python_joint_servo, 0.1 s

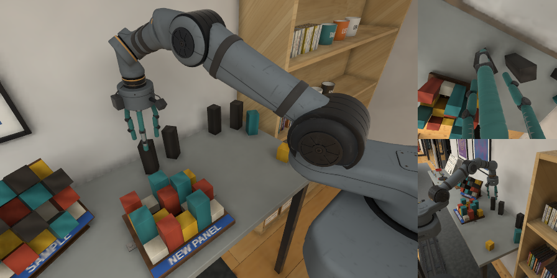R joints -24 9 57 51 -22 79 -72, 708 199 145, 10 3 -100, 90 -43 7, 72. Torso joints 832. Base. Camera 89 398 557, 65 -50 -57, -63 -77 -5
arm.servo_j([-0.422, 0.163, 0.996, 0.884, -0.387, 1.374, -1.259])
arm.gripper.move(0.072)
torso.move(0.832)
base.move(0.000, 0.000, 0.000)

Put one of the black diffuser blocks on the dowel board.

arm.servo_j([-0.430, 0.173, 1.009, 0.912, -0.370, 1.322, -1.240])
